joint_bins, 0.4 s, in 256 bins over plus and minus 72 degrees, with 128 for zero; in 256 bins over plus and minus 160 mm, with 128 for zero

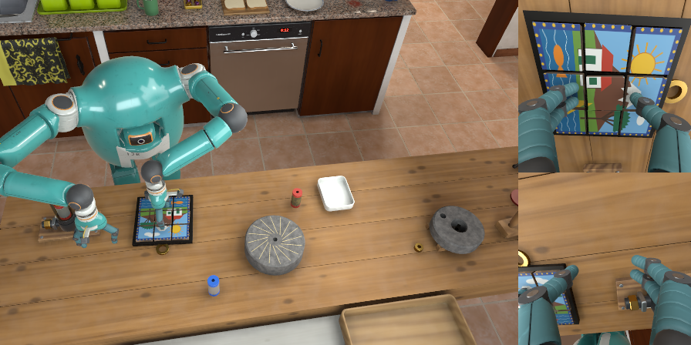R joints 101 75 -72 109 -83 87 -14, 480 -233 78, 0 0 -100, -32 -95 0, 75, tips 0 -47 145, 12 46 146, -12 46 147. L joints 123 37 -96 102 -78 71 68, 428 -15 36, 0 1 -100, 94 -33 0, 74, tips 0 46 145, 12 -45 147, -12 -46 147. Torso joints 424. Base. Camera 1357 -115 1338, -58 29 -76, 40 92 4

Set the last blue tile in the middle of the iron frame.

128 128 128 128 128 128 128 154 128 128 128 128 128 128 128 128 128 129 129 129 128 130 129 128 160 128 128 128 128 128 128 128 127 128 128 128 128 128
